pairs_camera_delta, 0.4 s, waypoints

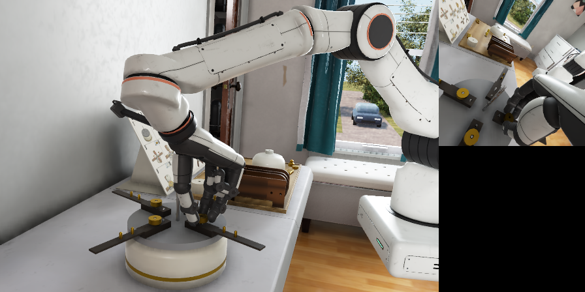R -36 131 756, -4 97 25, 68 -16 72, 15, tips 22 50 176, 34 86 178, 8 86 177, -14 60 80, -31 60 72. Base. Camera 432, 5 -97 -23

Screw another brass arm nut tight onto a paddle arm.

position x=+2 y=-5 z=+4 rotation rx=+1.8 ry=-20.6 rz=-5.3 grip=+6 thumb thumb_x=+0 thumb_y=-4 thumb_z=+0 index index_x=+0 index_y=+4 index_z=+0 middle middle_x=+0 middle_y=+4 middle_z=+0 ring ring_x=+0 ring_y=+0 ring_z=+0 little little_x=+1 little_y=+0 little_z=+0 | base forward=+0 left=+0 turn_left=+0.0
